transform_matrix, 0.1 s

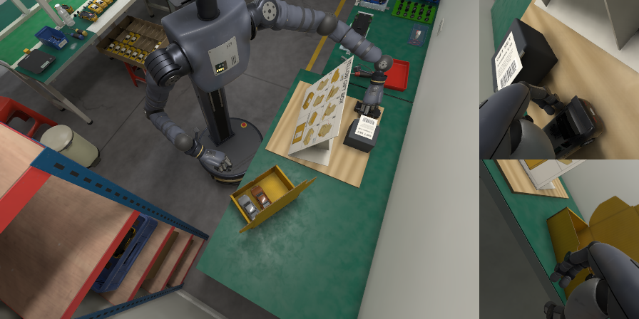R 373 -231 864, 36 -3 -93, 62 75 22, 25, tips 15 27 124, 23 67 125, 6 67 125, -10 40 66, -21 40 59. L 536 540 833, 17 20 -97, -46 88 10, 73, tips 15 -3 125, 24 -91 126, 6 -91 125, -10 -40 64, -22 -39 58. Base. Camera 759 -352 1815, -36 20 -91, 59 80 -6
right matrix: -0.692 0.624 0.363 0.373 0.661 0.750 -0.027 -0.231 -0.289 0.221 -0.931 0.864; gripper: 0.025; thumb: 0.015 0.027 0.124; index: 0.023 0.067 0.125; middle: 0.006 0.067 0.125; ring: -0.010 0.040 0.066; little: -0.021 0.040 0.059
left matrix: -0.871 -0.462 0.168 0.536 -0.428 0.881 0.201 0.540 -0.241 0.103 -0.965 0.833; gripper: 0.073; thumb: 0.015 -0.003 0.125; index: 0.024 -0.091 0.126; middle: 0.006 -0.091 0.125; ring: -0.010 -0.040 0.064; little: -0.022 -0.039 0.058
base: 0.000 0.000 0.000

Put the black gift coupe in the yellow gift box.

right index: 0.023 0.067 0.126; middle: 0.005 0.067 0.125; little: -0.021 0.040 0.060
left matrix: -0.871 -0.461 0.171 0.536 -0.428 0.882 0.200 0.540 -0.243 0.101 -0.965 0.833; gripper: 0.070; thumb: 0.015 -0.006 0.125; index: 0.023 -0.089 0.126; middle: 0.006 -0.087 0.126; ring: -0.010 -0.040 0.067; little: -0.021 -0.039 0.059
